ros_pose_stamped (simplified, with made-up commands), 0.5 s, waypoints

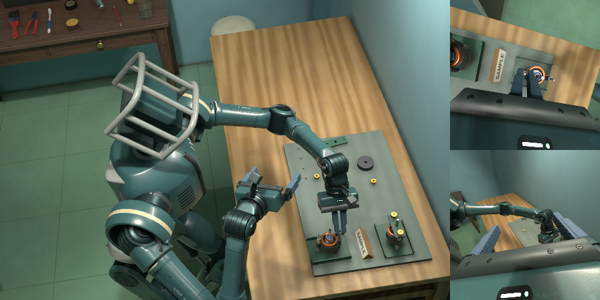R 385 -50 432, 22 94 -25, 96 -17 21, 110. L 555 27 117, 15 -41 -90, -93 -36 1, 10. Base. Camera 596 -992 1635, -22 63 -75, 97 23 -10
right_pose: {position: {x: 0.3845, y: -0.0495, z: 0.4316}, orientation: {x: -0.563, y: -0.557, z: -0.518, w: 0.325}}
right_gripper: {position: 0.1100}
left_pose: {position: {x: 0.5546, y: 0.0269, z: 0.1168}, orientation: {x: 0.803, y: -0.552, z: 0.182, w: 0.129}}
left_gripper: {position: 0.0096}
base: {forward: 0.0000, left: 0.0000, turn_left: 0.000}

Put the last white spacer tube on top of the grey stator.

left_pose: {position: {x: 0.5541, y: 0.0271, z: 0.1026}, orientation: {x: 0.803, y: -0.552, z: 0.182, w: 0.129}}
left_gripper: {position: 0.0069}
base: {forward: 0.0003, left: -0.0002, turn_left: 0.000}
